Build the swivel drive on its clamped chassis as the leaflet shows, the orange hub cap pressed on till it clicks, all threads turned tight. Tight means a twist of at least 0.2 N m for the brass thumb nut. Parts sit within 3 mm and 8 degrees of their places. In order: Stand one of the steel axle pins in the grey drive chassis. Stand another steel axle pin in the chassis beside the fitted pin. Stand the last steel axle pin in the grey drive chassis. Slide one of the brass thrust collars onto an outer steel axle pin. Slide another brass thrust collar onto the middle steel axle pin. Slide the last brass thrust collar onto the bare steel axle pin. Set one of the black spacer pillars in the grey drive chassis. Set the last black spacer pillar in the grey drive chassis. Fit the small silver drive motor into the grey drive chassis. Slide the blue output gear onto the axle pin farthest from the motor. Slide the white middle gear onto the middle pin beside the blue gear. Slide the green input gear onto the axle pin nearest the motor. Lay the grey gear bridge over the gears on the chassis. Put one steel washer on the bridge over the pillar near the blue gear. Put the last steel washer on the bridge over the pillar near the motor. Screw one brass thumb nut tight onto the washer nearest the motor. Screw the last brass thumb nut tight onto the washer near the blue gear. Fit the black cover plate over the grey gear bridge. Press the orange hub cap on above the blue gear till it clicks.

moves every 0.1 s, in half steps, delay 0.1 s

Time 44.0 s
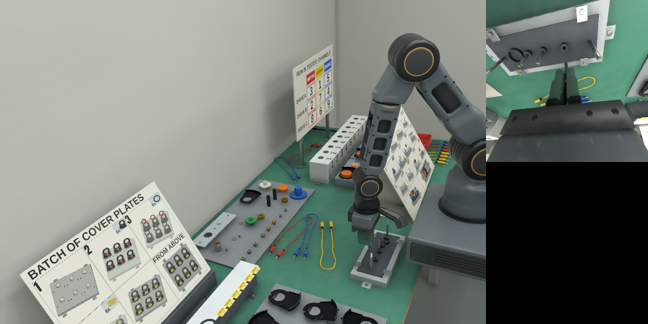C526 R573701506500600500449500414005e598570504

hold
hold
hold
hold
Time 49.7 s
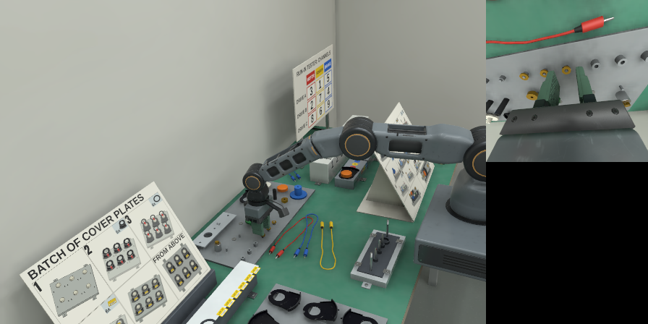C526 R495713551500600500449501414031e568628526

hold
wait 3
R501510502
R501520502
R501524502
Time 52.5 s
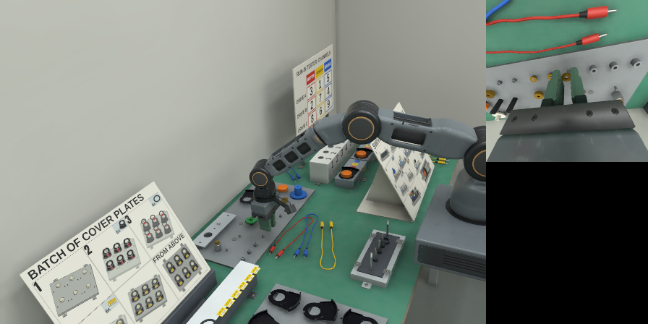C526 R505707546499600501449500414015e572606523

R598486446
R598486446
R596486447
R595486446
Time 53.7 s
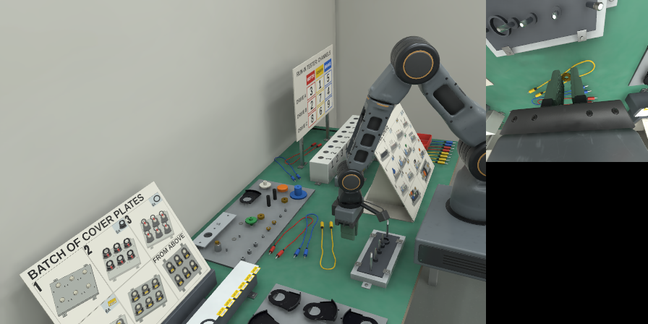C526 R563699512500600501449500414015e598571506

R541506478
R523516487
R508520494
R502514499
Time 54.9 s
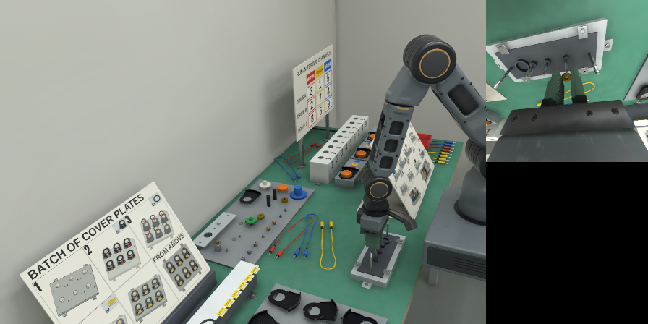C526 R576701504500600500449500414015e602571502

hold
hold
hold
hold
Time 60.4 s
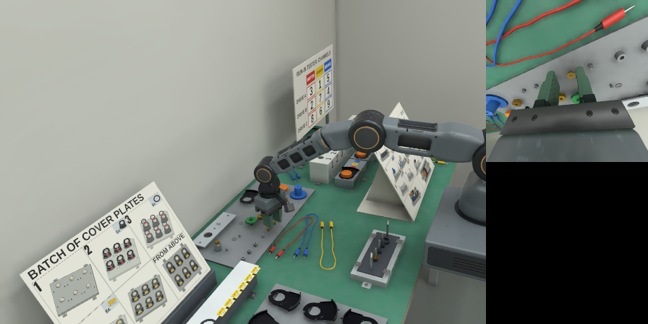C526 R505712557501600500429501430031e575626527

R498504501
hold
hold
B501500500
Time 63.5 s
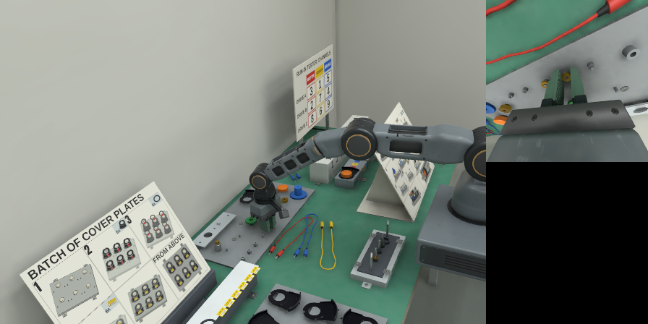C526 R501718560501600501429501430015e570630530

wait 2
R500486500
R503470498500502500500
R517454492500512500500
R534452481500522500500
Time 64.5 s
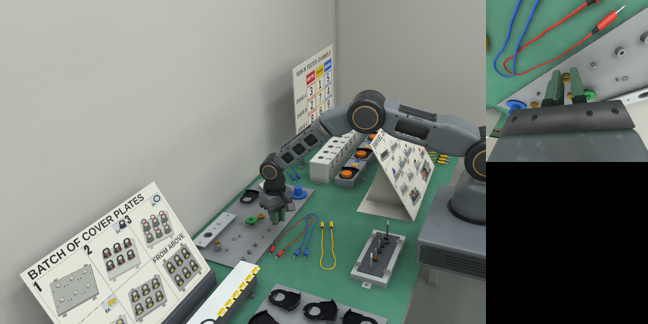C526 R514706553500600501414501449015e577602526

R594486449499532498500
R594486449499532498500
R594486449499532498500
R596486447499532498500
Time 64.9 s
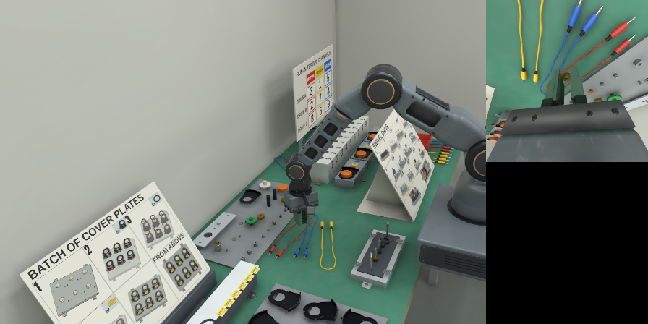C526 R533703541500600500404500471015e585587521

R594486449499530498500
R594486449499532498500
R591488451500532497500
R590488452502532499500
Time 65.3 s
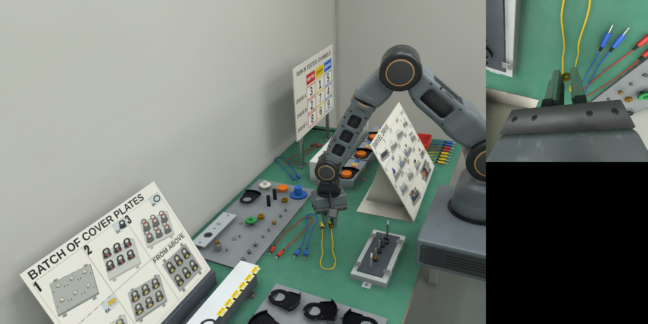C526 R553700530500600500400500494015e594576516

R579488458500532500500
R568490464499532498500
R553500471499528498500
R540508476500524500500
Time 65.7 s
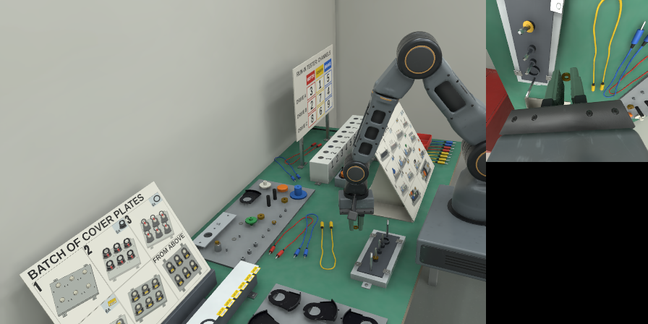C526 R569698521501600500402501518015e601570512

R521516488500514500500
R509518495499506498500
R502514499
hold
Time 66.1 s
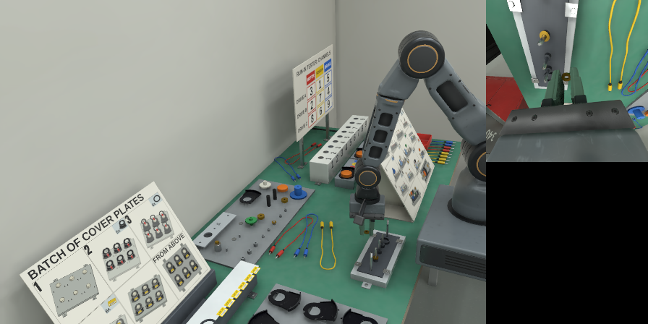C526 R573701519501600500404501526015e599571512

hold
hold
B496500500
B485500500
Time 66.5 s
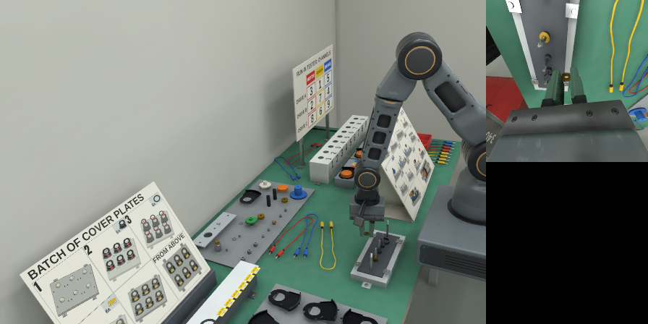C526 R573702519501600500404501526015e599571512

B475500500
R504498499501500502500 B473500501
B484500501
hold
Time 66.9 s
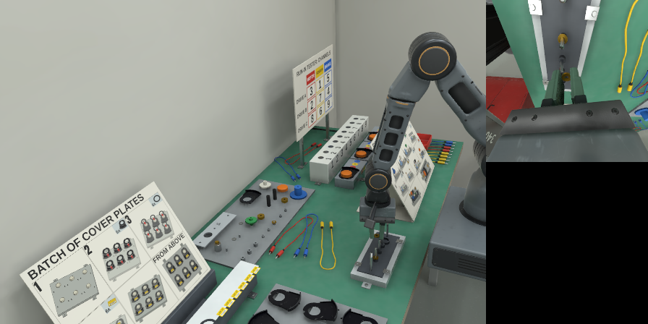C526 R581701514501600500403501526015e607571507

hold
hold
hold
hold
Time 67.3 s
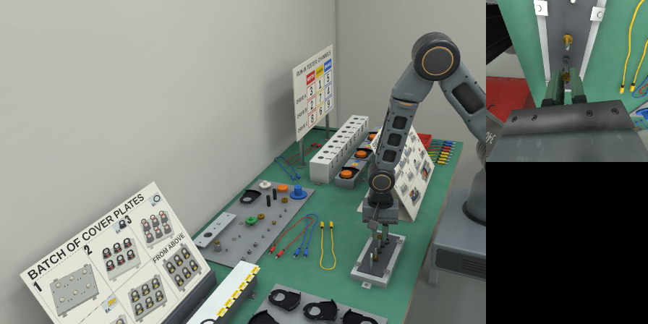C526 R581701514501600500403501526015e607571507

hold
hold
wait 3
R500506500
R502512499
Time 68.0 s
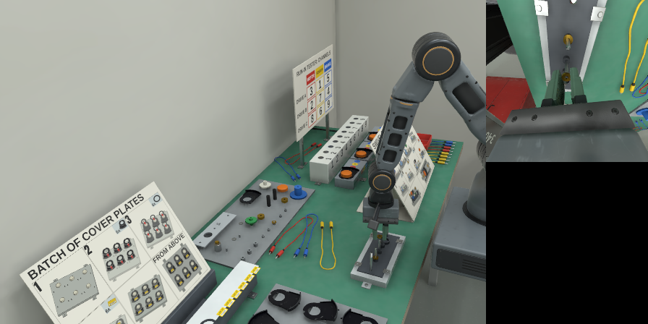C526 R581702514501600500403501526015e607572507

R502516499
R500516500
R498520501
R500526500
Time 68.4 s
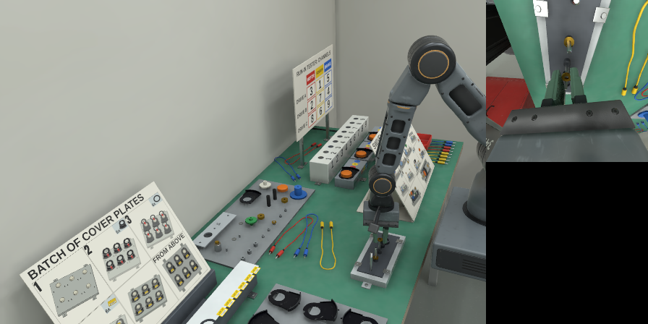C526 R581705514501600500403501526015e603574508

R500530500
R500532500
R501528502
R500520500
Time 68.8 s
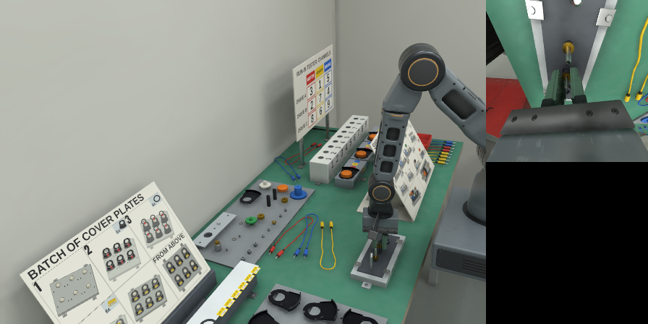C526 R581711514501600500403501526015e598579509

R500510500
hold
hold
R500502500500500500510
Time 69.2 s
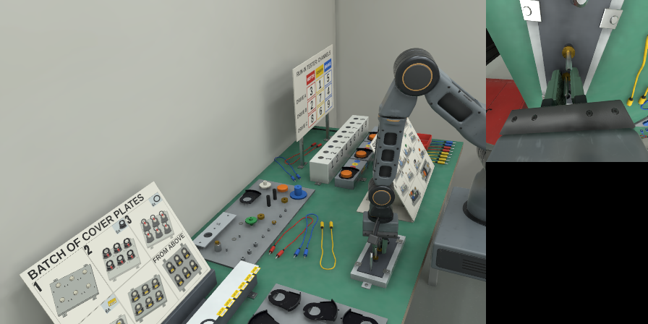C526 R581713514501600500403501526014e597580509

R500502500500500500509
hold
hold
hold
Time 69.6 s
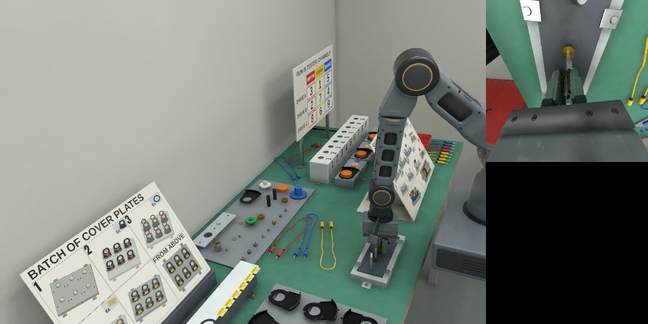C526 R581713514501600500403501526023e597580509

hold
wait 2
R500486500
R500468500
R501448502
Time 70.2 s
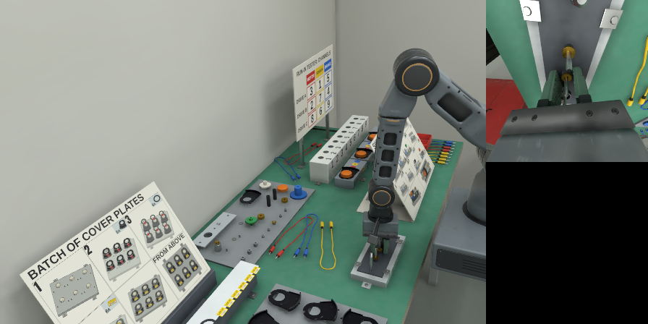C526 R581712514501600500403501526023e599578509

R497434505500498500508
R476430519500488500500
R453438531500478500500
R433468547500474500500
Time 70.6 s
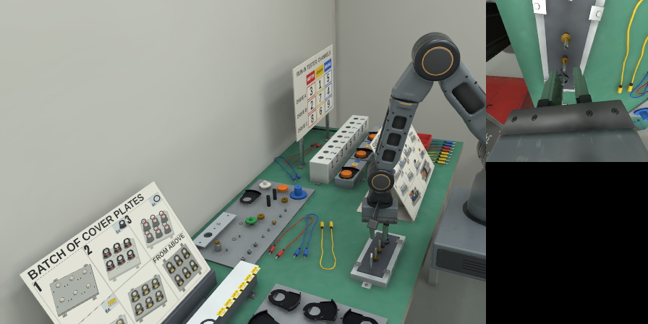C526 R578698516500600500402500520023e610570507

R419498559500472500500
R414514562500472500500
R413516561500474500500
R416518561500476500500
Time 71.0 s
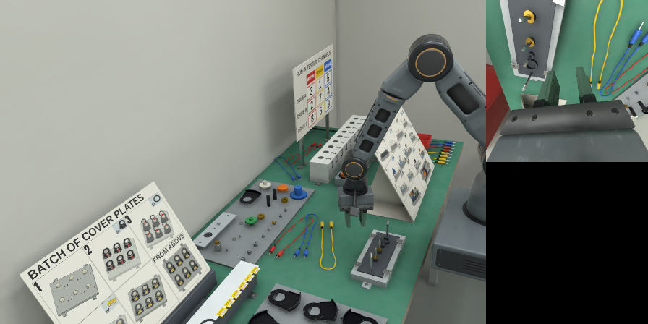C526 R561697528501600500400501500031e602577514

R416518561500478500500
R414518562501478502500
R414516559501478502500
R414518559501478502500
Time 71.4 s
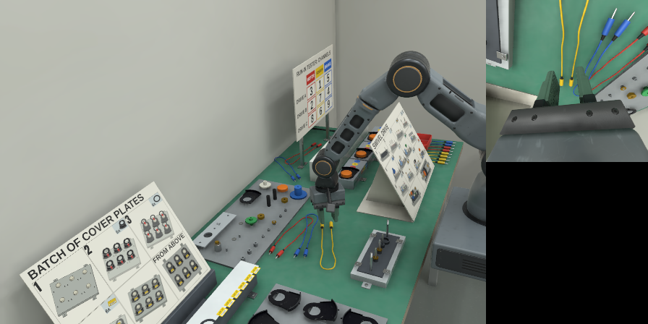C526 R544701542501600500401501484031e593589520

R414518559501478502500
R417516560501476502500
R422516556500476500500
R430516550500476500500
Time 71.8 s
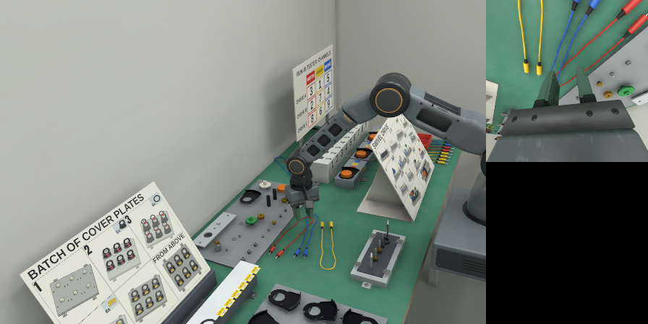C526 R526704555501600500406501467031e585605526

R439516543501476502500
R456522532501480502500
R469530522501486502500
R483532511501492502500
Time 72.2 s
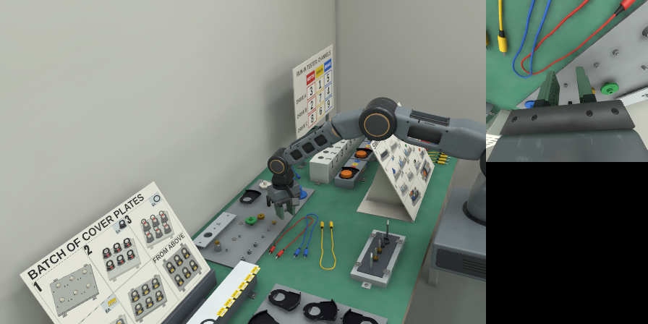C526 R515709563501600500412501453031e582622529

R494524505
R498512501
hold
hold
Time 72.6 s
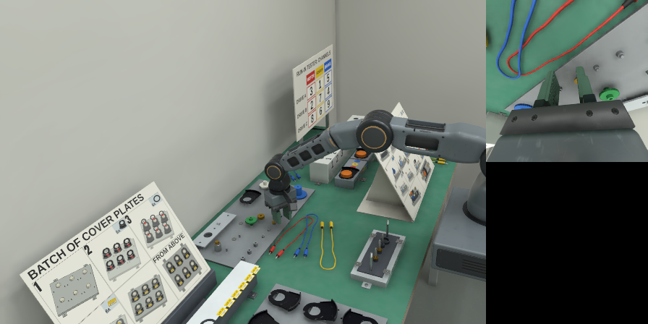C526 R514713564501600501413501451031e581625530

hold
R500500500 B504500500
B514500500
B523500500
B524500500
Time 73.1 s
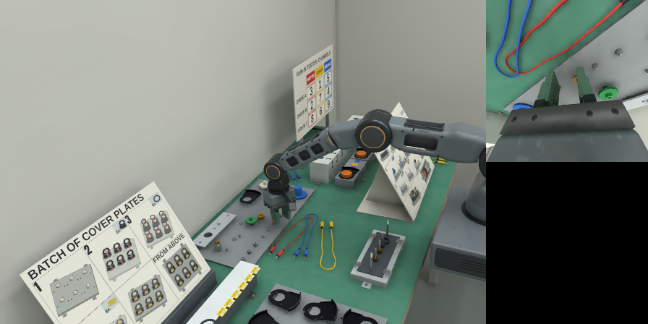C526 R511713566500600501413501451031e577625532

B514500500
hold
hold
hold
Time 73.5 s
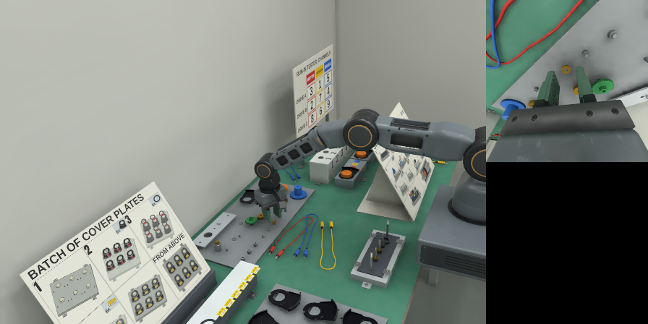C526 R506713569500600501413501451031e574625534

hold
hold
hold
hold
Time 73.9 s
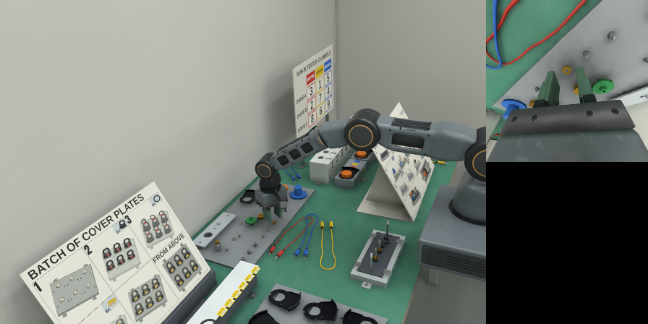C526 R506713569500600501413501451031e574625534

hold
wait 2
R500510500
R500520500
R500524500
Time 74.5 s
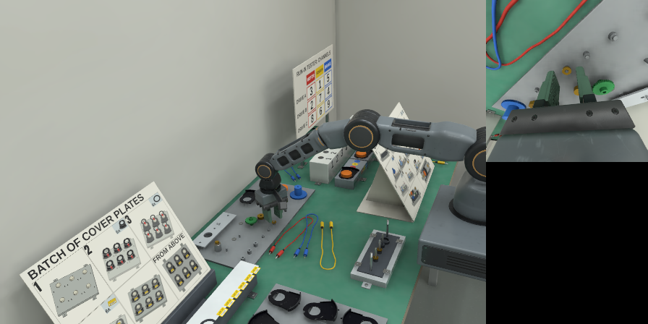C526 R506715569501600501413501451031e573627534

R500518500
R500510500
hold
hold
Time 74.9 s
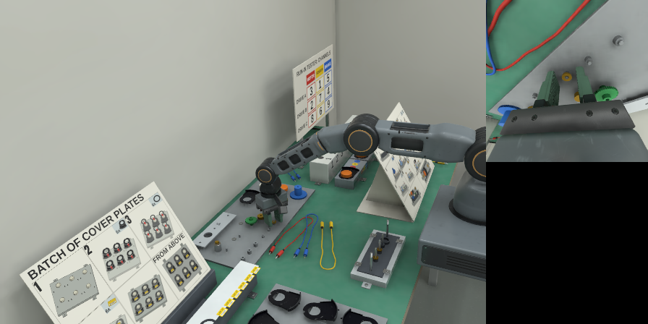C526 R506718569501600501413501451031e573629534

R500500500500500500476
hold
hold
hold
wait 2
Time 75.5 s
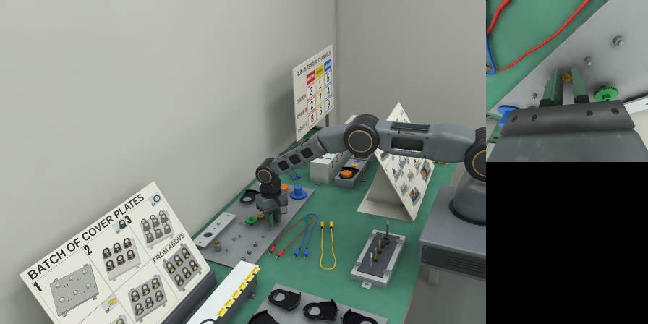C526 R506718569501600501413501451015e573629534

hold
hold
R500486500
R503472498500502500500
R515456490500506500500
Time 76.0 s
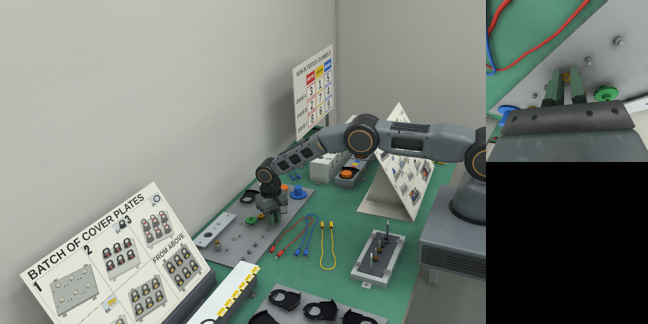C526 R506716569500600501413501451015e574626534

R534452481500510500500
R557460468500514500500
R578474454499518498500
R589482448499520498500
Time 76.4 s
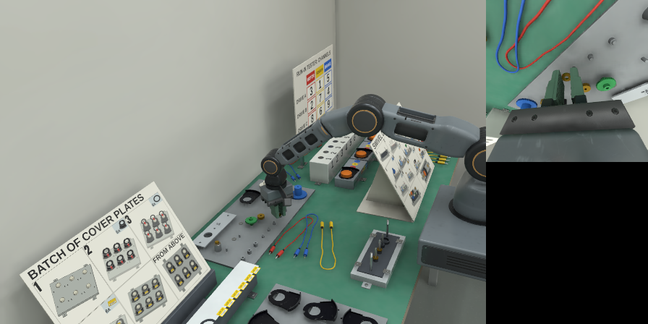C526 R515707563500600501409500458015e578606531

R592484446499518498500
R590486447499516498500
R592488446500516497500
R590488447500516497500
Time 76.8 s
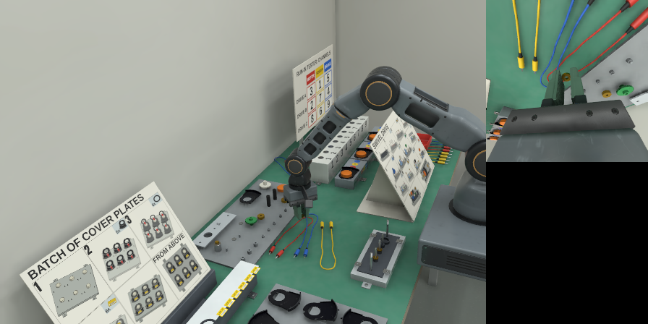C526 R534704552500600501404500471015e586589526

R590486447499516498500
R592486448499516498500
R590486450500516500500
R587486449500516500500
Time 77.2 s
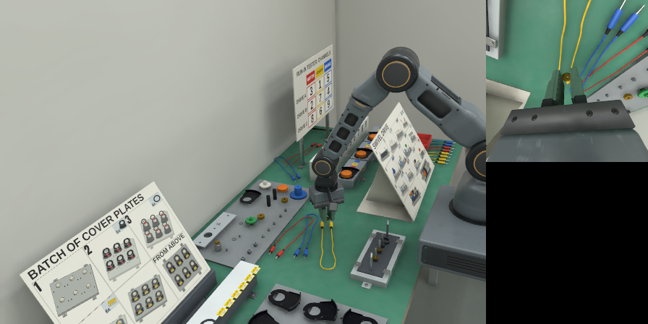C526 R553701540501600501402501482015e595578521

R581488451499516498500
R575490456499516498500
R563492463499514498500
R551498471500512500500
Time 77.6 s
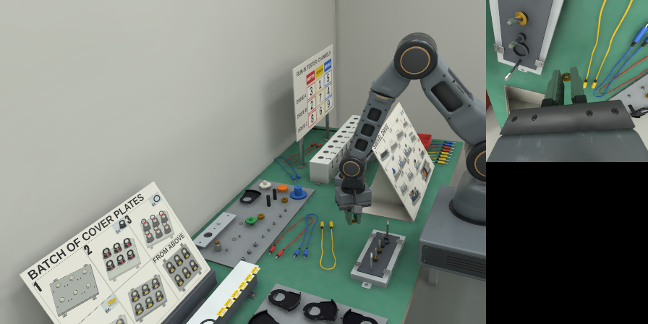C526 R569698530501600500400501494015e602571516

R537508479500512500500
R521516488
R508520497
R502514499
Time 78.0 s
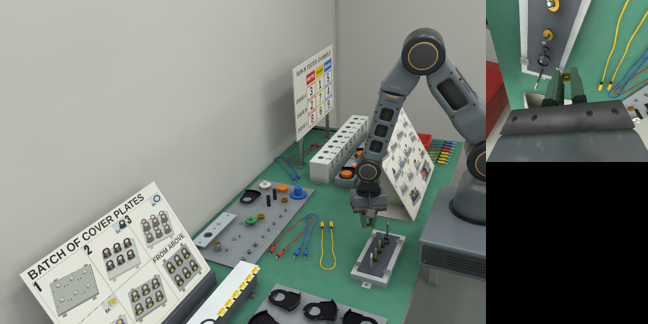C526 R576700526501600500400501500015e602571516

hold
hold
hold
B499500500
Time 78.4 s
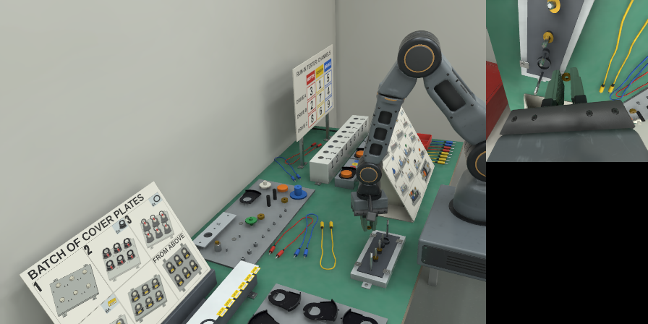C526 R576702526501600500400501500015e601571516

B491500500
B478500500
B470500500
B474500500
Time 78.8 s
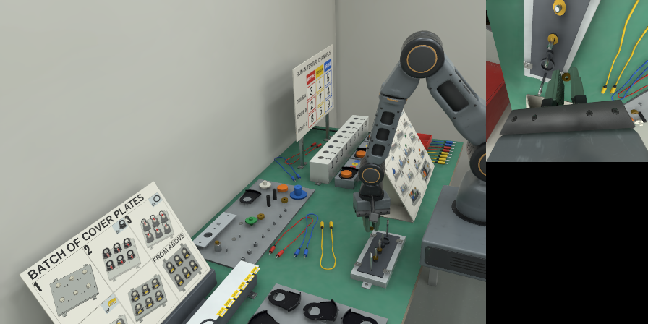C526 R581702523501600500400501500015e607571512

hold
hold
hold
hold
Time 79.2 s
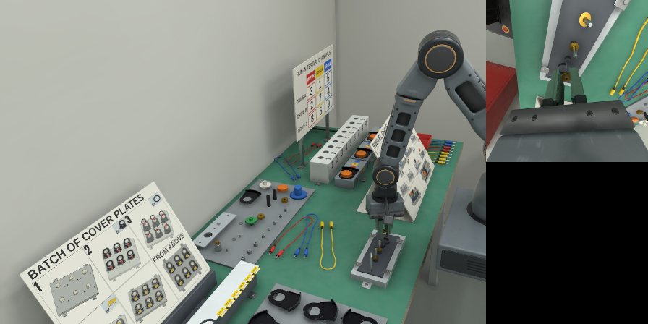C526 R585702520501600500400501500015e610571510

hold
hold
hold
hold
